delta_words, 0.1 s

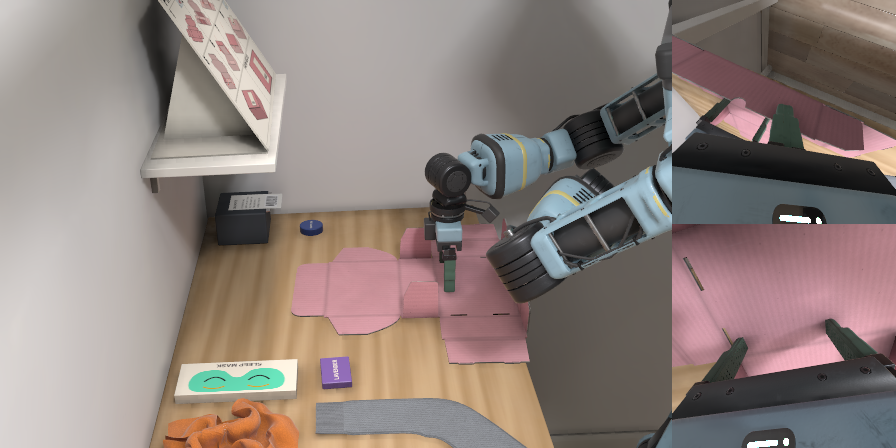R 179 921 1647, 0 100 0, -2 0 -100, 109. L 320 868 1542, -46 85 26, -3 28 -96, 0. Base. Camera 1716, -2 44 90, 100 5 0

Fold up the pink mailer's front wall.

R right 3 down 13 away 1 ccw 1 tipright 1 open 1 L right 22 down 11 near 29 tipnear 4 cw 1 tipright 2 open 1 B500500500
